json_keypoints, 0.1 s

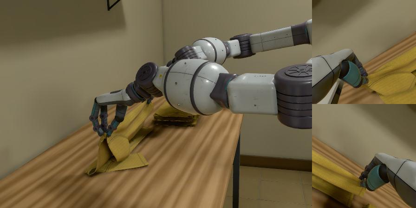R 867 2 947, 32 0 -95, 95 1 32, 0, tips 21 46 154, 32 62 155, 6 63 154. L 866 419 948, 33 2 -95, -95 -1 -33, 0, tips 21 -43 154, 28 -62 155, 7 -62 154. Base. Camera 355 1431 1325, 30 -92 -26, -95 -30 -4
{"right": {"points": [828.5, 2.6, 1060.4, 858.0, 2.2, 943.7, 876.9, 2.3, 950.2], "thumb": [20.6, 45.9, 153.9], "index": [32.1, 62.0, 154.9], "middle": [5.8, 63.2, 153.9]}, "left": {"points": [826.8, 417.6, 1061.2, 856.4, 419.4, 944.5, 875.3, 419.6, 951.0], "thumb": [21.2, -43.1, 154.2], "index": [27.6, -62.0, 154.5], "middle": [6.6, -62.4, 154.5]}, "base": [0.0, 0.0, 0.000]}

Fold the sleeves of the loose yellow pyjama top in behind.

{"right": {"points": [807.5, 2.1, 1041.5, 845.2, 1.4, 927.1, 863.6, 1.5, 934.9], "thumb": [25.0, 77.8, 140.5], "index": [28.1, 41.8, 145.5], "middle": [6.9, 55.7, 149.4]}, "left": {"points": [804.6, 418.7, 1042.3, 842.6, 419.7, 928.0, 861.0, 419.7, 935.9], "thumb": [24.8, -75.0, 141.3], "index": [28.8, -41.2, 145.8], "middle": [6.6, -53.9, 149.4]}, "base": [-0.1, -0.1, 0.000]}
